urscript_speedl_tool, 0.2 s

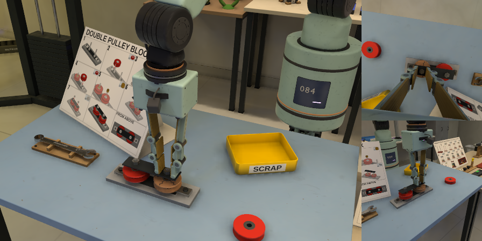R -31 551 709, 0 100 0, -91 0 41, 30. Camera 635, 0 52 86, 100 0 0

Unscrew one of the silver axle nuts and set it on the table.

speedl(in_tool([0.000, -0.003, -0.030, 0.00, 0.00, 0.00]), a=5)
rq_move(226)
